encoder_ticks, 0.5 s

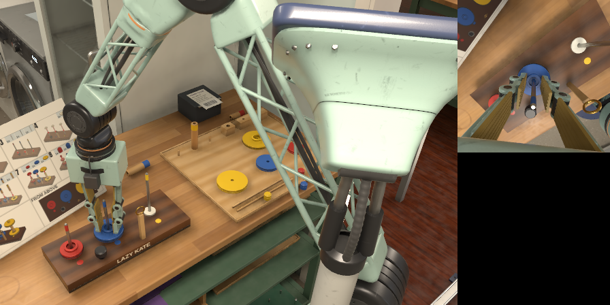R joints -23 28 118 0 34 67, 624 253 78, 0 0 -100, -70 -72 0, 33. Torso joints 22. Base. Camera -236 603 1012, 59 -52 -62, -64 -77 4
1786,2367,3391,2050,2433,2813,33,22,0,0,2048

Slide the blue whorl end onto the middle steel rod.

1786,2356,3386,2049,2450,2813,44,22,0,0,2048
